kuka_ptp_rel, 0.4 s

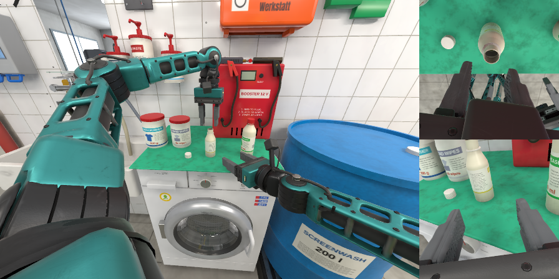R joints 82 -6 -100 81 -6 -11 -88, 428 311 68, 23 96 -17, 97 -23 0, 65. L joints -37 116 49 82 -70 101 -134, 435 448 165, 0 0 -100, 56 -83 0, 43. Torso joints 238. Camera 101 69 338, 59 67 -44, 75 -66 0

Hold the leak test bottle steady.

R: PTP_REL {A1 0.03, A2 0.01, A3 -0.01, A4 0.08, A5 0.01, A6 -0.07, A7 0.02}
L: PTP_REL {A1 -2.02, A2 0.08, A3 -0.85, A4 -0.74, A5 -0.40, A6 -2.53, A7 -1.00}
